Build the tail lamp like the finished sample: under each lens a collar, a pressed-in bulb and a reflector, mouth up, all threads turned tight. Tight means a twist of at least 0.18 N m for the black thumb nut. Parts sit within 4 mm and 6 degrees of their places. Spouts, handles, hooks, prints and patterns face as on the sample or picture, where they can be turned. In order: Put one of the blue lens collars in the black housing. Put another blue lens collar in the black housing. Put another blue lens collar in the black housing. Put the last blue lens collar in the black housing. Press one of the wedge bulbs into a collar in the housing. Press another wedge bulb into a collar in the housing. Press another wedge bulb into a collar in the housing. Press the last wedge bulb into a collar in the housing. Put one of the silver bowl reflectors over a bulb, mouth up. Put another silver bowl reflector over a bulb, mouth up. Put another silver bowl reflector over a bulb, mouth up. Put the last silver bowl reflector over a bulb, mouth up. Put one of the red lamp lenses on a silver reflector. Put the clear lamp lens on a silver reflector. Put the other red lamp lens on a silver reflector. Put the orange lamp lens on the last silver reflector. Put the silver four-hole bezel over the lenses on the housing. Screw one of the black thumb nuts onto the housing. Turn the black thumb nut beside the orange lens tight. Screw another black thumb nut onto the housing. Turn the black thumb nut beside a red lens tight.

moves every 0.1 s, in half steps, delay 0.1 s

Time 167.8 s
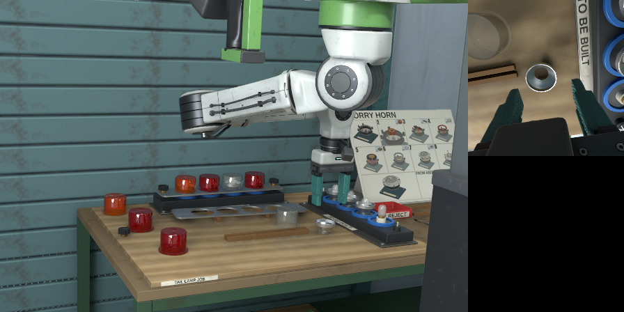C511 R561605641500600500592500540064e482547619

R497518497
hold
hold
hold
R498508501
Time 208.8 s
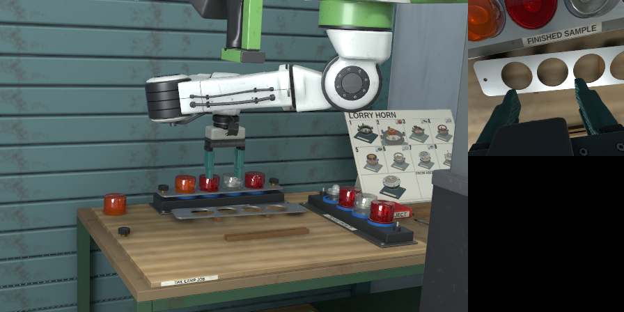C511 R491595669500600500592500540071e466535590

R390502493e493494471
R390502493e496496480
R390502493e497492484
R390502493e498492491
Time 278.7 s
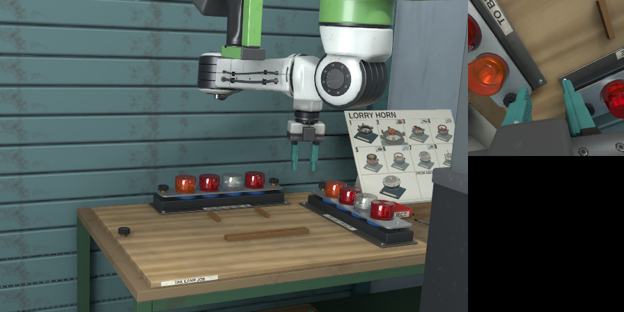C511 R547594690500600500401500483041e488525633

R420500445498464501500
R421498447500462500500
R420502445500462500500
R420502445500464500500e453516413
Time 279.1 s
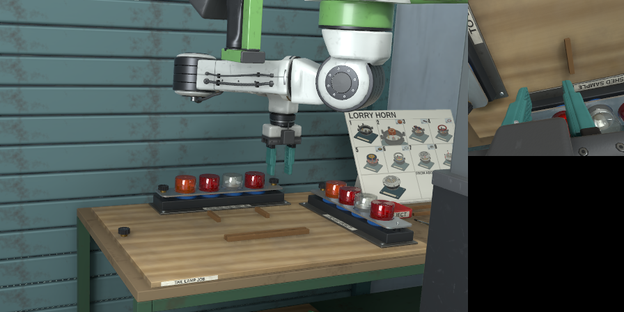C511 R530594678500600500410500456041e476526616

R420502445498464501500e460532412
R420502445498464501500e468550409
R420502445500464500500
R420502445500464500500
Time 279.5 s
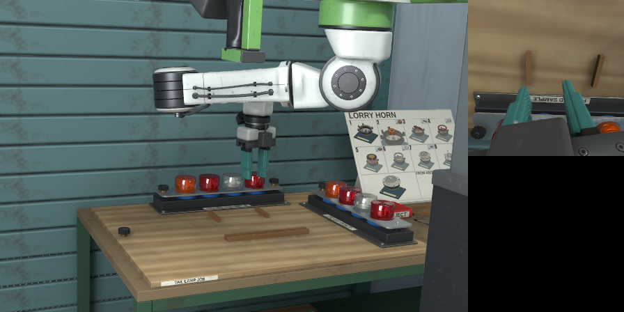C511 R512595666500600501425501434041e468534597

R420502445498464501500
R421502447498462501500
R420502445500462500500
R420500445500464500500e494496420
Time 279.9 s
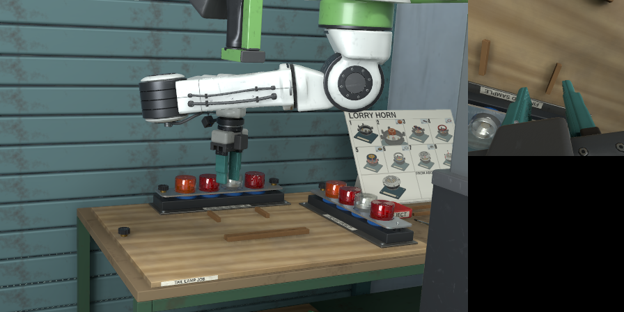C511 R495595655500600500446500416041e465535578

R420502445500464500500e498494425
R421502447500464500500
R420502445500464500500
R420500445498464501500
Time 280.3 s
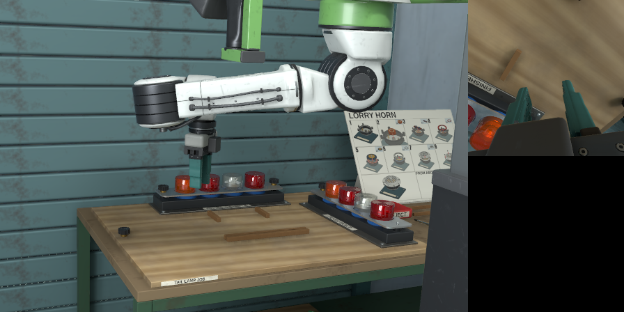C511 R476596642500600500474500404041e465535561

R420502445498462501500
R421502447500462500500e509496444
R420502445500464500500e510496448
R420502445500464500500e510496454
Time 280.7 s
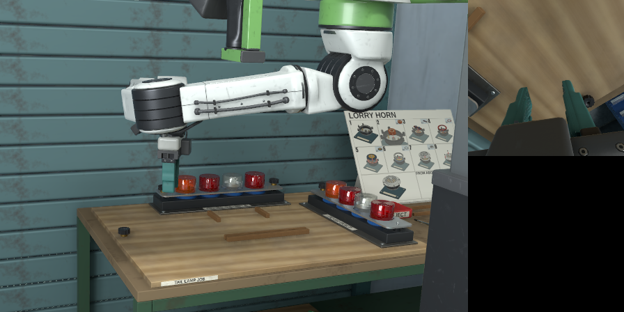C511 R460596632500600500498500400041e467534549

R420506445500464500500e511502458
R424512447498464501500e511506467
R433530455498470501500e510512475
R448548466500476500500e508522488
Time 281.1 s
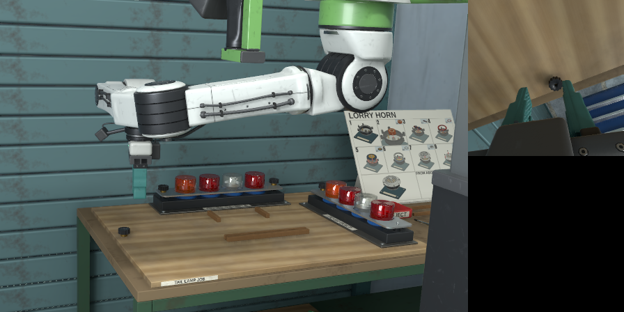C511 R444599621500600500523500403041e469536542

R470546478500486500500
R488532492
R497516500
R500506500
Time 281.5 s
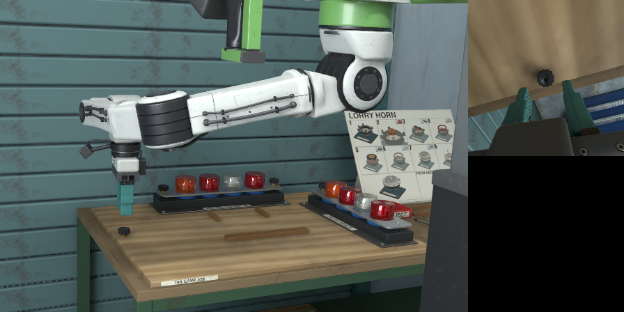C511 R440607618500600500529500404041e470540541

hold
hold
R500500500500496500500
R500502500500492500500
R500506500500486500500
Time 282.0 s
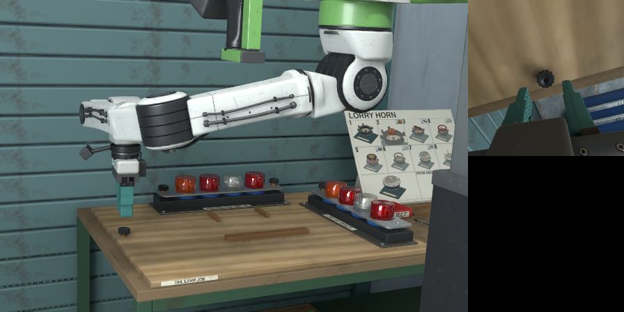C511 R440607618500600500531500405041e470540541

R500510500500480500500
R500514500500474500500
R501518502500472500500
R501532502500480500500
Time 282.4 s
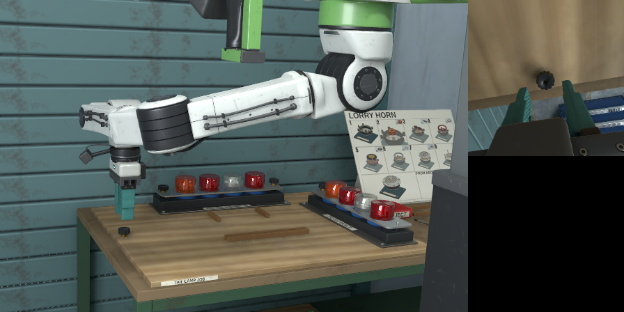C511 R440610618500600500546500411041e470543542

R500544500500490500500
R500538500
R500524500
R500510500
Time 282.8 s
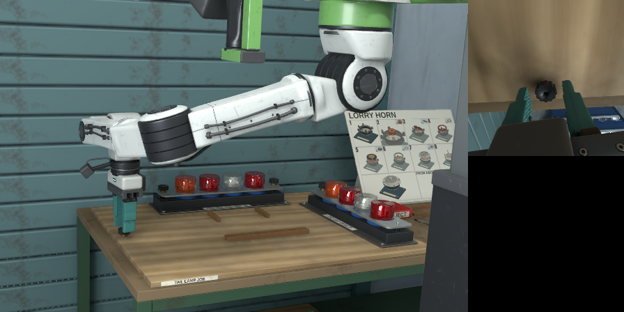C511 R440617618501600500552500415041e471547543

hold
hold
R500500500500500500473
Re497492500
hold
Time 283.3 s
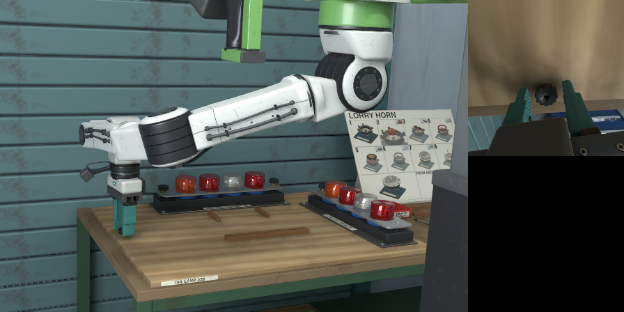C511 R440619618500600500552500415041e471547543

hold
hold
hold
hold
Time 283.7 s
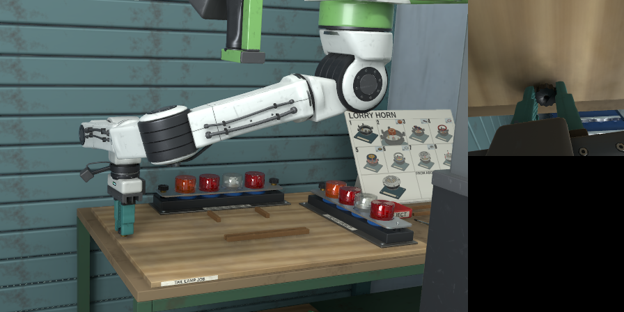C511 R440619618500600500552500415025e471546543

hold
R500486500
R502470499
R506444500500498500500
R514424501500494500500
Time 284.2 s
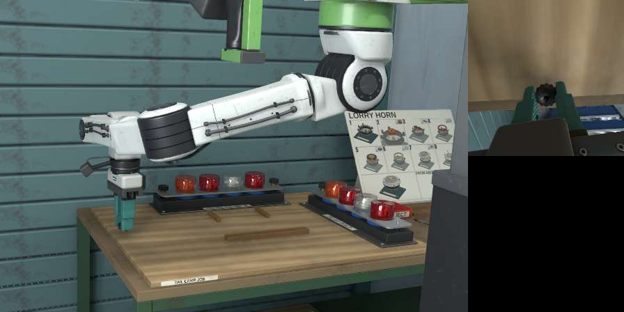C511 R440612618500600500552500415025e471544542

R540416503500488500500
R564424503500480500500e500466482
R586450504500472500500e503478482
R602476506499466498500
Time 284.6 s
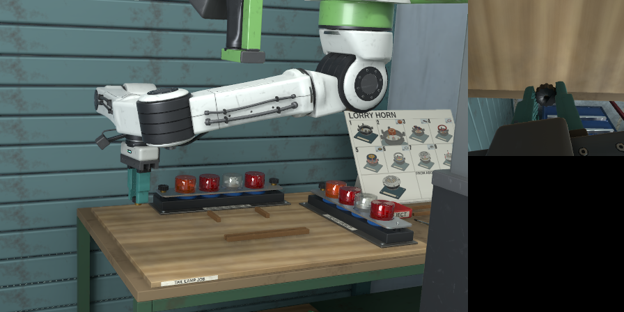C511 R453597619499600500564501423025e471537538

R610492507499464498500
R610496507500462500500
R610498507502462499500
R610500507500464497500e499520514
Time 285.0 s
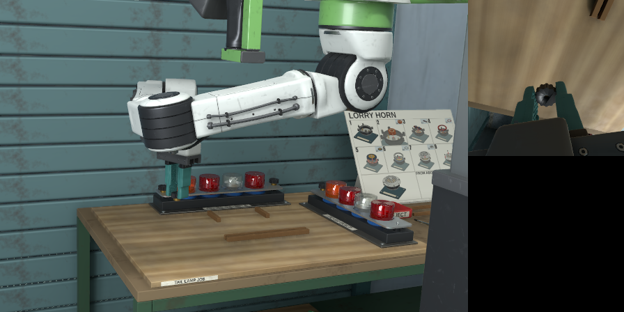C511 R476596620499600500582501443025e472541537

R610500507499464498500e494518524
R610498507499462498500
R610498507500462500500e491524545
R610498507500462500500e482498558
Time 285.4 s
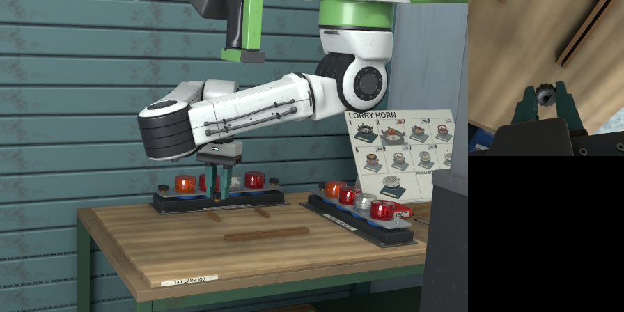C511 R500596621499600500595501468025e470546545

R610498507500462497500e484502570
R610498507500464497500e485502585
R612500506499464498500e486500605
R610498507500462500500e489490624
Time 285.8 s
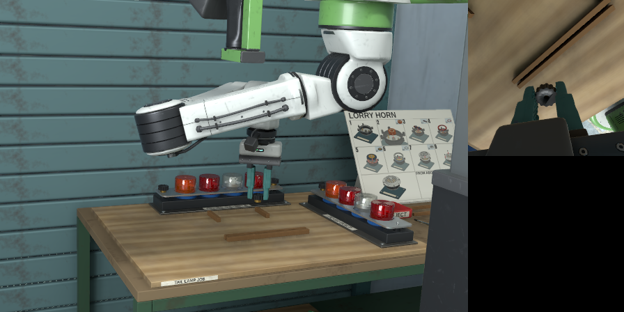C511 R523595623500600500600500494025e467545563

R610498507502462499500e501492638
R610498507502462499500e514490653
R610498507499462498500e534498662
R610498507499462498500e552496668
